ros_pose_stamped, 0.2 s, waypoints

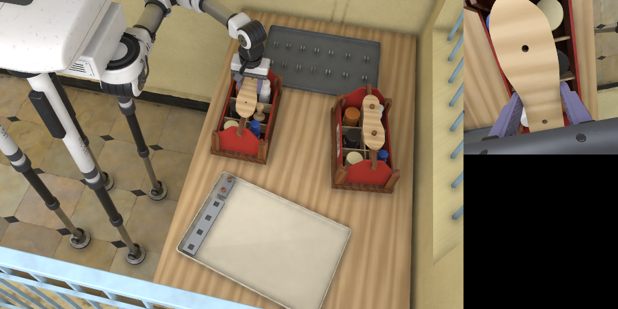R 569 172 175, 0 0 -100, -100 -1 0, 50. Base. Camera 725 -746 1279, -12 51 -85, 97 23 0
pose: {position: {x: 0.5690, y: 0.1719, z: 0.1746}, orientation: {x: 0.710, y: -0.705, z: 0.003, w: 0.000}}
gripper: {position: 0.0504}
base: {forward: 0.0000, left: 0.0000, turn_left: 0.000}

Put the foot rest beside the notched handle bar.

pose: {position: {x: 0.5690, y: 0.1719, z: 0.1686}, orientation: {x: 0.710, y: -0.705, z: 0.003, w: 0.000}}
gripper: {position: 0.0404}
base: {forward: 0.0000, left: 0.0001, turn_left: 0.000}
